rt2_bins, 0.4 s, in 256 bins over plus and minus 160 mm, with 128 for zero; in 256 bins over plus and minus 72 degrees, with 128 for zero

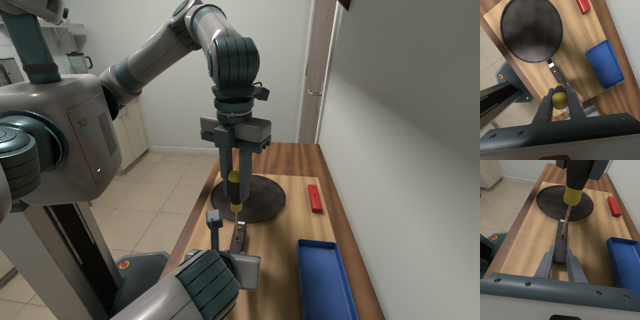R 473 -276 50, 19 68 -71, 96 -26 0, 29. L 488 -234 208, -1 0 -100, 79 -61 -1, 29. Base. Camera 455 -623 505, 9 87 -49, 99 -12 -2

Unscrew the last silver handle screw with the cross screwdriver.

0 128 128 128 128 128 128 254 128 127 133 128 128 76 255 128 128 128
